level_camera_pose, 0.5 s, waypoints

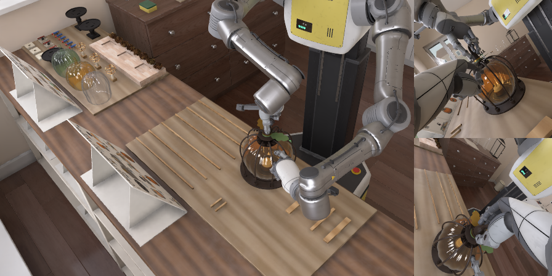R 106 904 985, 0 100 0, 19 0 98, 25, tips 15 31 134, 25 72 135, 7 72 135, -11 43 71. L 135 1013 873, -22 81 55, 31 59 -74, 0, tips 27 -85 102, 31 -119 131, 5 -44 70, -11 -41 63. Base. Camera 1903, -7 69 72, 99 10 0
R527726496500600500519500598025t500500500i500500500m500500500r500500500 L534753468478581555531559426000t500500500i500500500m500500500r500500500 B500500500

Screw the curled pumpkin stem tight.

R527726497500600500529500596005t502520494i499489497m499490496r500501497 L534755468478582553532557424000t500500501i498516503m500500499
